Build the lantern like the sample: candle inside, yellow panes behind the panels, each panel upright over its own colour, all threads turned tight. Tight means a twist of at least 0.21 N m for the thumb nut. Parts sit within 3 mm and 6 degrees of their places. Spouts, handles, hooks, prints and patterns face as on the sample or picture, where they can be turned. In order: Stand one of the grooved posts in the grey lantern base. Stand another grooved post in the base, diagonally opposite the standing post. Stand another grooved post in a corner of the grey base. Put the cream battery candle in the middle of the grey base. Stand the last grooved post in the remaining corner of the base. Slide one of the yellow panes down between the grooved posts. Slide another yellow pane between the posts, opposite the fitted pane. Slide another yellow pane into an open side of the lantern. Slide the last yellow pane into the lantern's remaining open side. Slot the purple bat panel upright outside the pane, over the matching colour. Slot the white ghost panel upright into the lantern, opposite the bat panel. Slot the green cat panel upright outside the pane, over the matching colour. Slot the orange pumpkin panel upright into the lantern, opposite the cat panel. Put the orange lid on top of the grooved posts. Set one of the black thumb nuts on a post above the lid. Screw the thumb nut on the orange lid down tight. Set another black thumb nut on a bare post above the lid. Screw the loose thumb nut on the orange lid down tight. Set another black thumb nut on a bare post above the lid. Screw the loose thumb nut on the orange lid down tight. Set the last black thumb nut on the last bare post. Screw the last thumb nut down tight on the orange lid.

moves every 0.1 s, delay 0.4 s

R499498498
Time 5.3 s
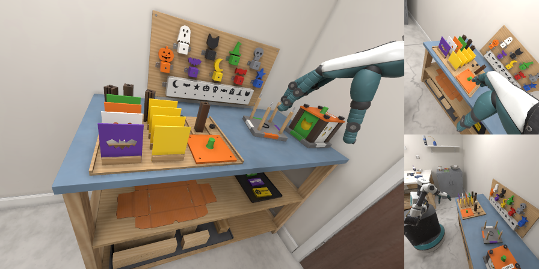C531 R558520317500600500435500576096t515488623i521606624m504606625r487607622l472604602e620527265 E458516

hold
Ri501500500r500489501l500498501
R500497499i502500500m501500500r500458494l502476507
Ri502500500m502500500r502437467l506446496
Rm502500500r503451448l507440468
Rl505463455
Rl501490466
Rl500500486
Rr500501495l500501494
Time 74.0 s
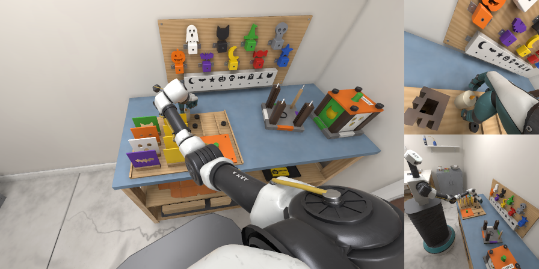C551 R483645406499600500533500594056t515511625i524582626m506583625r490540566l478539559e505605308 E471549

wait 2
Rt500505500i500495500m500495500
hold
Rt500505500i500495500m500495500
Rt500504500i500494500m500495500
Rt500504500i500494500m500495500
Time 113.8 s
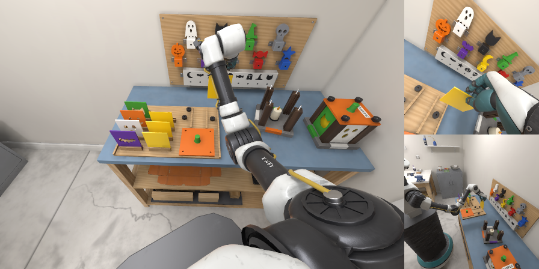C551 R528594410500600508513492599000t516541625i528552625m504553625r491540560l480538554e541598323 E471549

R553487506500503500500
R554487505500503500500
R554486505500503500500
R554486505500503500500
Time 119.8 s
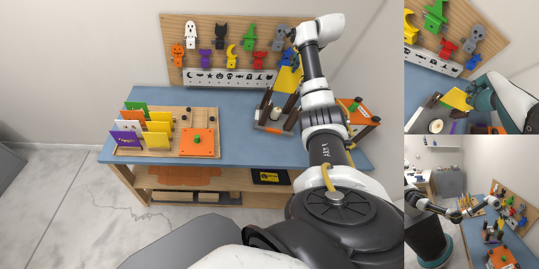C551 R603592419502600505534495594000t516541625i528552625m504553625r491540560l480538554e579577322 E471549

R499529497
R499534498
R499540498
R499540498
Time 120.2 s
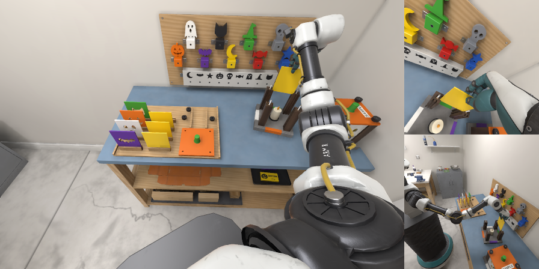C551 R603595419503600504533495594000t516541625i528552625m504553625r491540560l480538554e580579320 E471549

R499536498
R499528497
R499519497
R499512497
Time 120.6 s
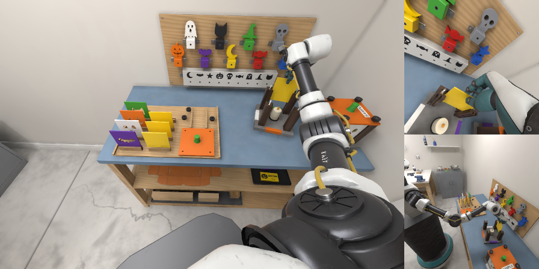C551 R602610419503600505533495594000t516541625i528552625m504553625r491540560l480538554e581585316 E471549

R499505497
hold
hold
hold
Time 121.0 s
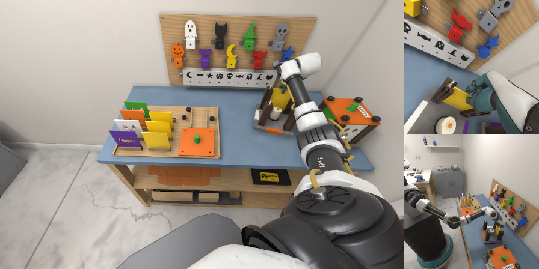C551 R602622419503600505534495594000t516541625i528552625m504554625r491540560l480538554e581589314 E471549

Rt502520492i496491497m500491496l500499500
Rt500499500i500499500m500499500l500500501
Rt500498500i500502500m500502500l500501500
Rt500496499i500504499m500504499l500501500
Rt500490499i500510499m500510499r500500502l500500501
Rt500486500i498516500m501516500
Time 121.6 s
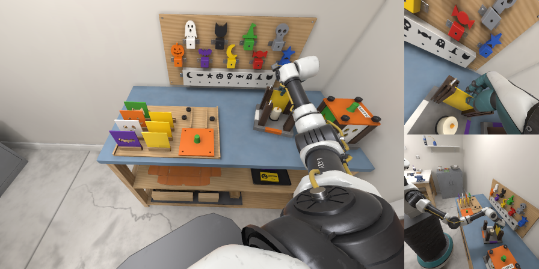C551 R602623419503600505534495594000t516540625i529553626m504555626r491540560l479538555e581589314 E471549

Rt500490500i498511500m502510500l500500502
Ri497504500m502502500r500500502l500500502
Ri497499500
Rr500500502l500500502
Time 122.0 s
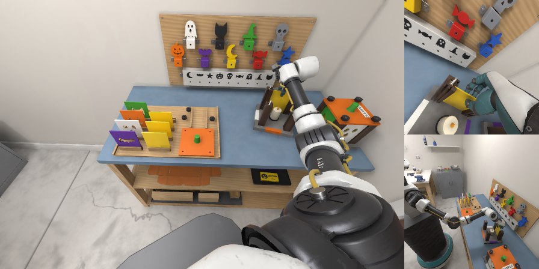C551 R602623419503600505533495594019t516531624i528563625m504565625r491540561l479538555e581589315 E471549

R500492498t499500500r500500502
R500482498
R500474498r499500502l500501501
R499474498
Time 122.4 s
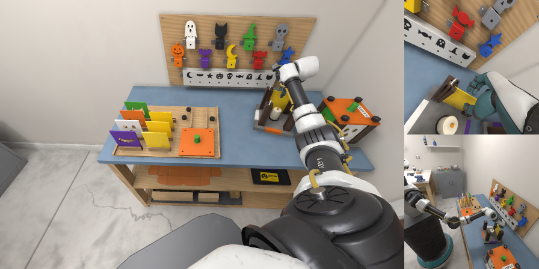C551 R602623419503600505533495594026t516526624i524567625m506568625r491540564l479538558e581589315 E471549

R499479498
R499488498
hold
hold
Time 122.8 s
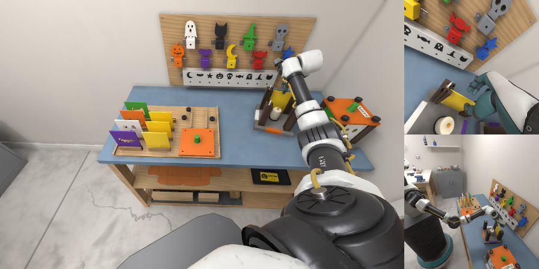C551 R603615419503600505534495594026t515526624i524567625m506567625r490540566l478539559e582586316 E471549

hold
B498503500
B491512500
B483524500
B476534499
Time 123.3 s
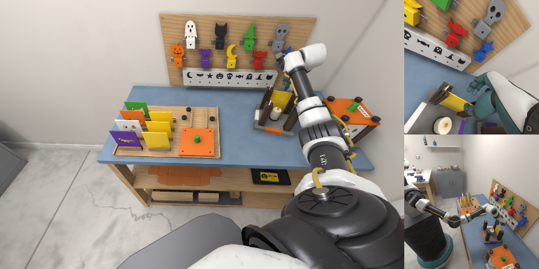C551 R602612419503600505533495594026t515526624i524567625m506567625r490540566l478539559e582585316 E471549

B472538499
R499497495 B472538499
B476533500
B484523500
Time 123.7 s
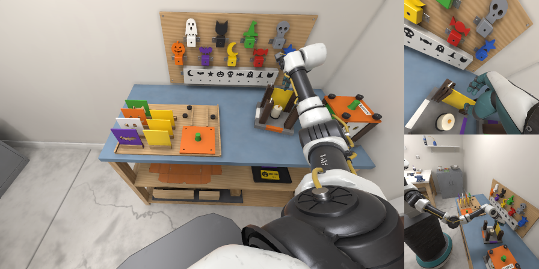C551 R601613418502600504533495594026t515526624i524567625m506567625r490540566l478539559e581585310 E471549

B493510500
hold
hold
hold
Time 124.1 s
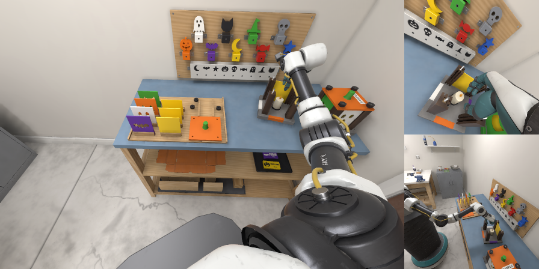C550 R603611420503600505533494594026t515526624i524567625m506567625r490540566l478539559e582586318 E471549

hold
hold
hold
hold
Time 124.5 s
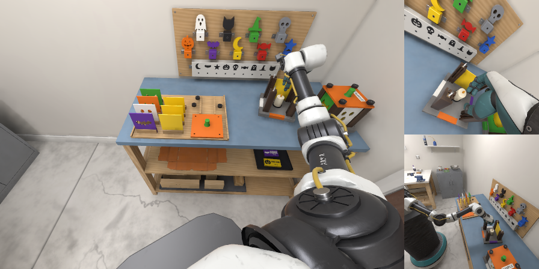C551 R603614419502600504534495594026t515526624i524567625m506567625r490540566l478539559e581585315 E471549

hold
hold
hold
R498486497
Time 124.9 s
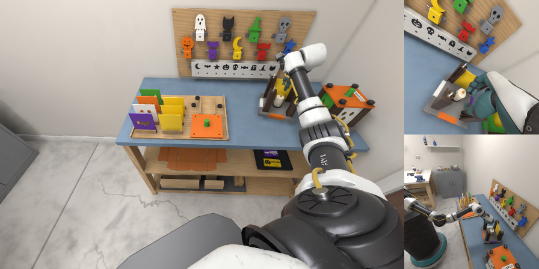C551 R603612419503600505533495594026t515526624i524567625m506567625r490540566l478539559e582585316 E471549

R494477496
R479477494500498500500
R462487492500497500500
R449495490500496500500
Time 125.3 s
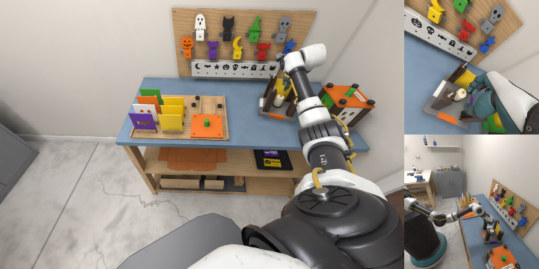C551 R602613419503600504533495594026t515526624i524567625m506567625r490540566l478539559e582585316 E471549

R445499489500496500500
R443501489500496500500
R444502489500496500500
R445502489500496500500
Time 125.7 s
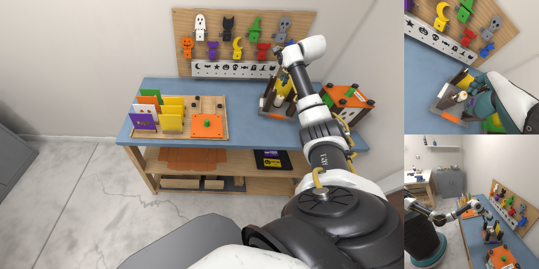C551 R592605417503600505531494595026t515526624i524567625m506567625r490540566l478539559e581588315 E471549

R444502489500496501500
R444502489499496501500
R444501489499496500500
R444501489500496500500
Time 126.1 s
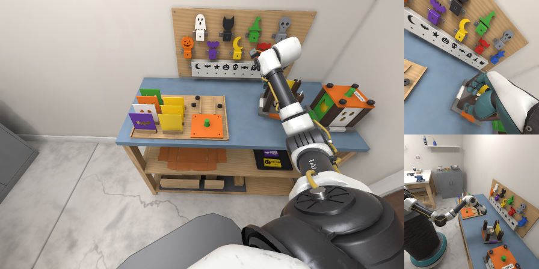C551 R569607413503600505525494597026t515526624i524567625m506567625r490540566l478539559e571597315 E471549

R444502489500496500500
R444502490501496500500
R444501489501496500500
R444501489500496500500
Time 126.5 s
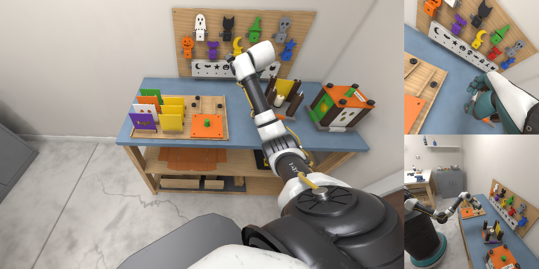C551 R546608409502600505520495598026t515526624i524567625m506567625r490540566l478539559e553604316 E471549

R445502489500496501500
R445502489501496501500
R446502489501496500500
R445502489500496500500
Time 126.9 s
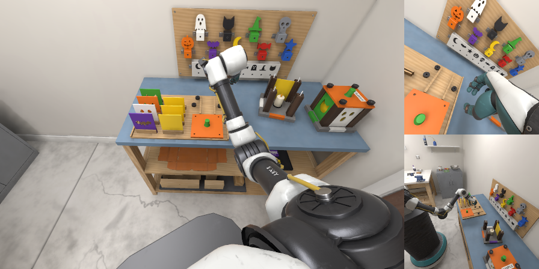C551 R523609405502600506514494599026t515526624i524567625m506567625r490540566l478539559e533608314 E471549

R445501490500496501500
R444502489501496501500
R446502490501496501500
R453502490501496500500
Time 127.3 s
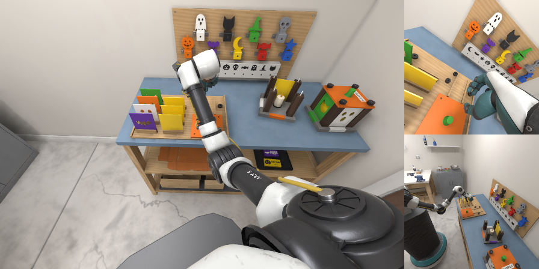C551 R500611401501600507509493599026t515526624i524567625m506567625r490540566l478539559e514608309 E471549

R461504492501497500500
R476508495
R490511497500499501500
R498511498
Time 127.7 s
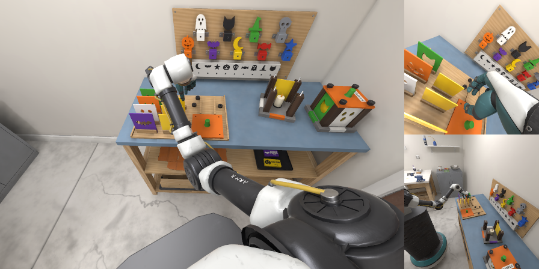C551 R477612398500600507503493600026t515526624i524567625m506567625r490540566l478539559e499604304 E471549

R500507499
R499504499
R499502498
hold
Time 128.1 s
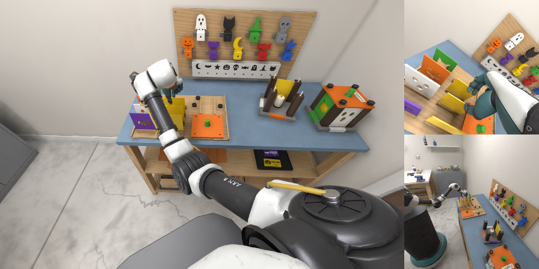C551 R469617396499600508501492600026t515526624i524567625m506567625r490540566l478539559e497605301 E471549

hold
R500498499
hold
hold
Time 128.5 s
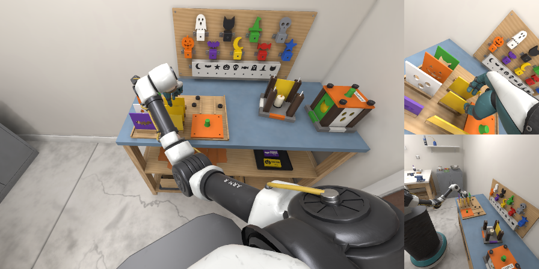C551 R468619396499600508501492600026t515526624i524567625m506567625r490540566l478539559e497605301 E471549

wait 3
R500498499
hold
hold
R500499499
hold
R500500499t500504500i500496500m500496500
R500507499
R500515499501500499500t500504500i500495500m500496500
R500519498t500503500i500495500m500496500
R499517498t500503500i500495500m500496500
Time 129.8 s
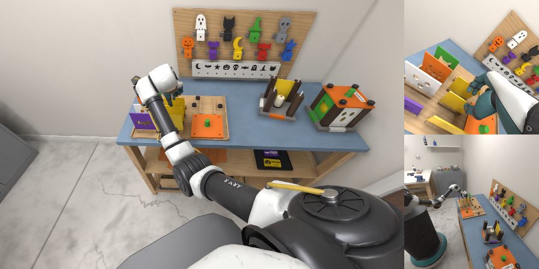C551 R469619396499600508501492600026t515526624i524567625m506567625r490540566l478539559e497605301 E471549

R499510498t500503500i500495500m500496500
Rt500503500i500495500m500496500
Rt500504500i500495500m500496500
R500498499i500495500m500496500
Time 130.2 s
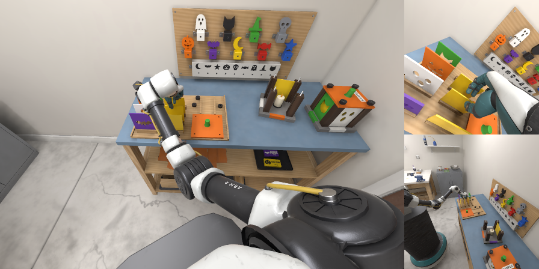C551 R469626396500600508500492600015t515531624i524560625m506562625r490540566l478539559e498608299 E471549

Rt500504500i499495500m500496500
Rt500504500m500495500
Rt500501500i499498499m501500500
Rt501513495i498492497m500495497r500501498l501500499
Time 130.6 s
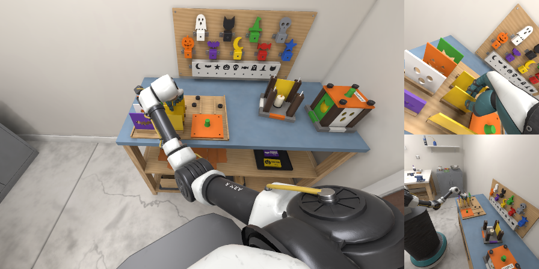C551 R469628396500600508500492600005t515535624i524554626m506557625r490540566l478539559e498608299 E471549

Rt503526487i496486493m499490493r500500497l501500497
Rt505534482i495481491m498485491
Ri496481490r500500497l501500497
Ri496480490r500500497
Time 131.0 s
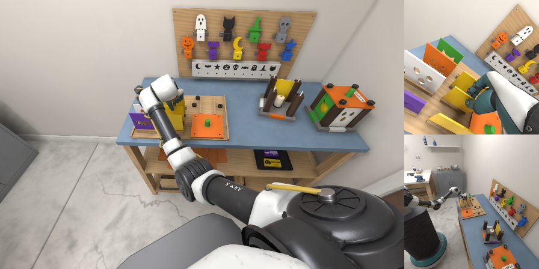C551 R469628396500600508500492600001t515537625i524552626m507553625r490540566l478539559e498608299 E471549

Rr500500497l500500498
Ri496481491r500500497l500500498
Rl501498499
hold
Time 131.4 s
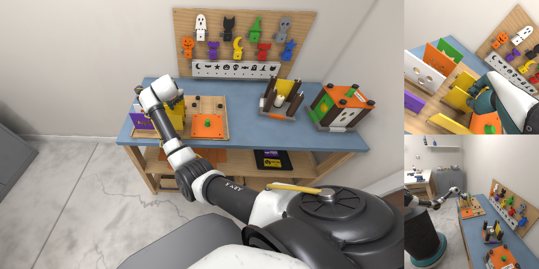C551 R469628396500600508501492600000t515540623i523551625m507552624r490540562l479539556e498608299 E471549

hold
hold
hold
hold
hold
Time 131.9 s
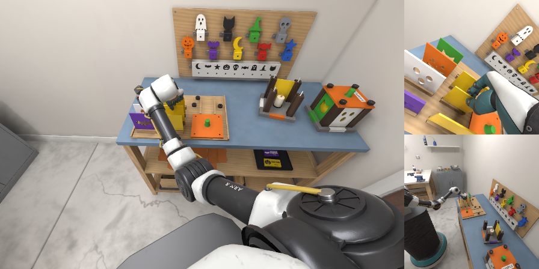C551 R469628396500600508500492600000t515540623i523551626m507552624r490540559l479538554e498608299 E471549

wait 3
R500486499
R501474499
R507460500
R516455500500501500500
R531457503500502500500
R543466505500502500500
R552475507500503500500
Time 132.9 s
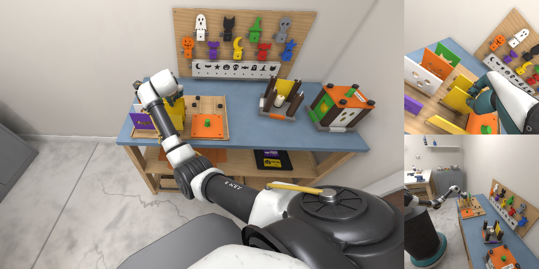C551 R470619397500600508500492600000t515540623i523551626m507552624r490540559l479538554e498606301 E471549

R554482507500503500500
R555486507499503500500
R555487507500503500500
R555487507500503500500
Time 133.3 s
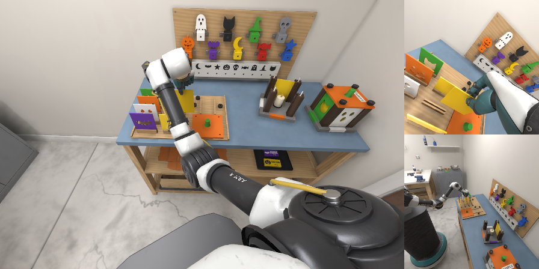C551 R486605399499600509504491600000t515540623i523551626m507552624r490540559l479538554e506604309 E471549

R556486507500503499500
R556486507500503499500
R556486507500503500500
R555486507500503500500
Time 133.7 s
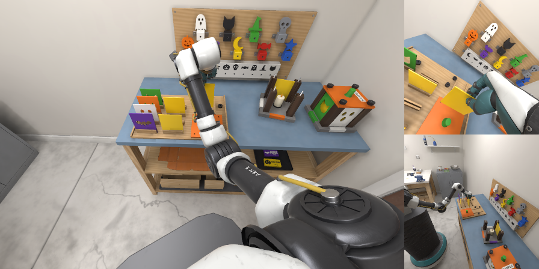C551 R509600403500600509508492599000t515540623i523551626m507552624r490540559l479538554e523605315 E471549

R554486507500503500500
R555486507500503500500
R555486507500503500500
R556486507500503500500
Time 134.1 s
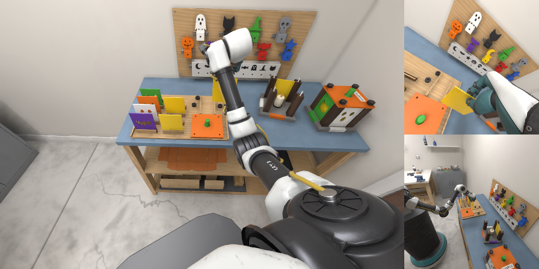C551 R533595406500600508512492599000t515540623i523551626m507552624r490540559l479538554e545601320 E471549

R555487507500503500500
R555486507500503500500
R555486507500503500500
R555486507500503500500
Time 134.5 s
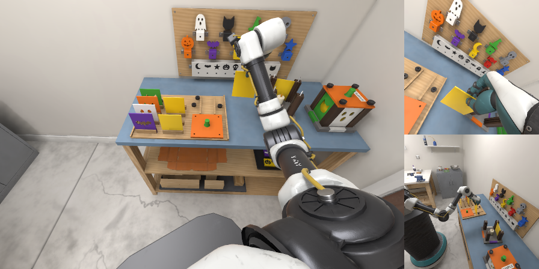C551 R556590410501600508516493598000t515540623i523551626m507552624r490540559l479538554e566593320 E471549

R555486507500503500500
R555486507500503500500
R553487506500503500500
R546495505
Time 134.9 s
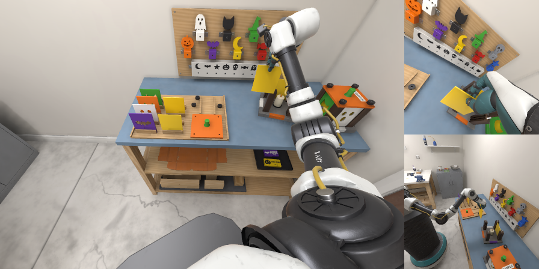C551 R579586413500600507521493598000t515540623i523551626m507552624r490540559l479538554e580583319 E471549

R536504504500502499500
R521511502
R508514500
R500511498
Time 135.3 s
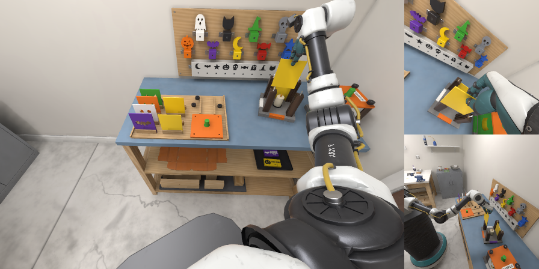C551 R601582417500600506524494597000t515540623i523551626m507552624r490540559l479538554e583574321 E471549

R499507497
R499504497
R499502498
hold
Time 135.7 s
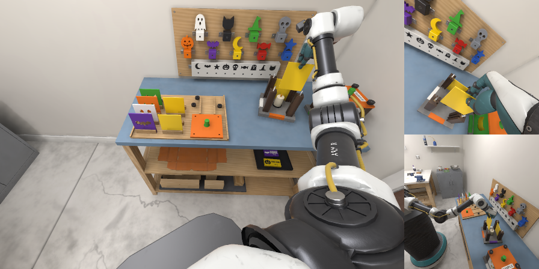C551 R607588418501600506525494597000t515540623i523551626m507552624r490540559l479538554e584574320 E471549

hold
hold
hold
hold
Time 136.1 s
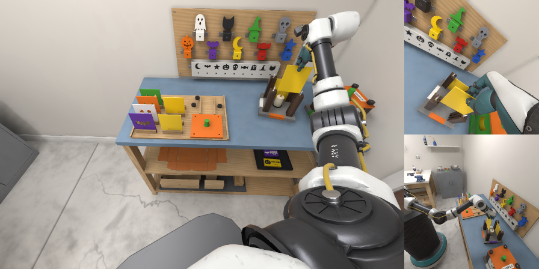C551 R607589418501600506525494597000t515540623i523551626m507552624r490540559l479538554e585575319 E471549

hold
hold
R499497497
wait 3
R499499497501501500500
R499500497503501501500
R499500497503501501500
R499499497503501501500
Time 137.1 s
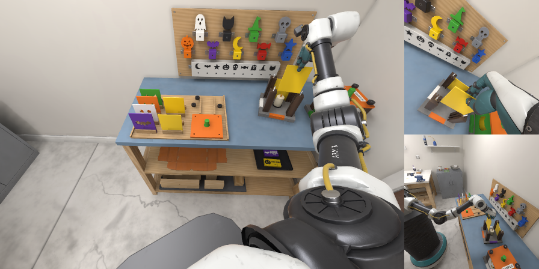C551 R607589417501600506525494597000t515540623i523551626m507552624r490540559l479538554e585575319 E471549

R498499498502501501500
R498500498
R499500498
R500500498
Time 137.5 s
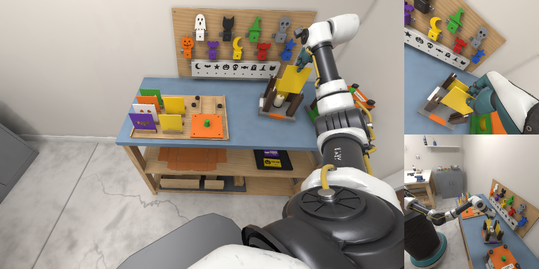C551 R606590417500600509527491596000t515540623i523551626m507552624r490540559l479538554e589575315 E471549

R500500498
R499501498
R499501498
R499502498
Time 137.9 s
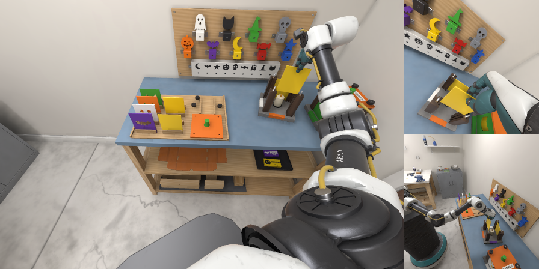C551 R606591417499599510527490596000t515540623i523551626m507552624r490540559l479538554e590576315 E471549

hold
hold
R499498498
hold
